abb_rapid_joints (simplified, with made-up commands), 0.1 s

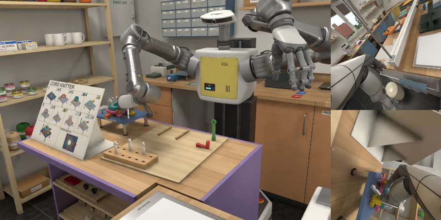R joints 113 36 -127 85 -85 110 -99, 540 -279 967, -65 -57 -50, 65 -76 3, 4, tips 16 36 134, 17 65 136, 7 47 80, -11 43 71. L joints 90 77 -61 94 69 -102 74, 682 465 1195, 0 0 -100, -72 -69 0, 104, tips 9 10 133, 25 -112 135, 6 -113 135, -11 -113 131. Torso joints 633. Base. Camera 1480 651 1362, -77 -57 -30, -58 81 -5
T_ROB_R: MoveAbsJ [113.2,35.6,-127.4,85.0,-85.3,110.2,-99.0], v10, fine, tool0;
T_ROB_R: g_MoveTo 3.6;
T_ROB_R: Set_thumb [16.2,36.1,134.3];
T_ROB_R: Set_index [16.8,64.8,135.7];
T_ROB_R: Set_middle [6.7,47.2,80.2];
T_ROB_R: Set_ring [-10.8,43.2,71.1];
T_ROB_L: MoveAbsJ [89.9,77.0,-60.5,93.9,69.0,-101.8,74.4], v10, fine, tool0;
T_ROB_L: g_MoveTo 103.7;
T_ROB_L: Set_thumb [8.8,9.9,133.1];
T_ROB_L: Set_index [24.9,-112.4,134.9];
T_ROB_L: Set_middle [6.5,-112.6,135.3];
T_ROB_L: Set_ring [-11.3,-113.2,131.3];
Set_torso [632.5];
Set_base [0.0,0.0,0.0];

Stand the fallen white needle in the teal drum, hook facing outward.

T_ROB_R: MoveAbsJ [112.5,34.6,-127.3,84.4,-85.4,110.3,-100.8], v50, fine, tool0;
T_ROB_R: g_MoveTo 3.7;
T_ROB_R: Set_thumb [16.7,36.8,134.4];
T_ROB_R: Set_index [16.6,65.3,135.2];
T_ROB_R: Set_middle [6.5,46.8,79.8];
T_ROB_R: Set_ring [-10.8,43.2,71.2];
Set_base [0.0,-0.1,0.0];
